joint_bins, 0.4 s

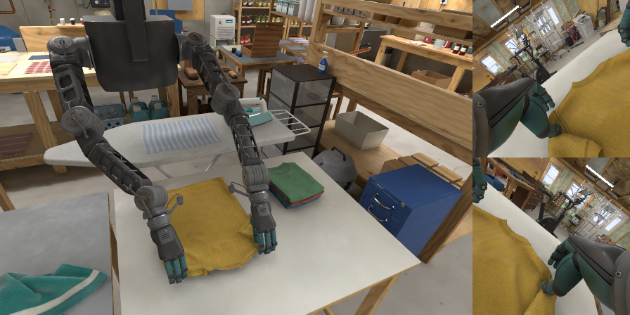R joints 60 4 -69 33 21 -33 49, 779 -81 24, 23 0 -97, 97 6 23, 37, tips 15 21 124, 21 73 125, 4 73 125, -13 73 121. L joints 66 8 -83 20 80 -19 -1, 802 179 24, 22 -5 -97, -95 21 -23, 37, tips 15 -21 124, 21 -73 125, 4 -73 126, -13 -73 122. Torso joints 379. Base. Camera 1238 -170 740, -72 40 -57, 45 89 5

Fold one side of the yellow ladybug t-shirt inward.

128 128 125 127 129 129 130 98 128 128 128 128 128 128 128 128 128 128 128 128 127 126 130 124 132 129 122 99 128 128 128 128 128 128 128 128 128 128 128 128 149 128 128 128
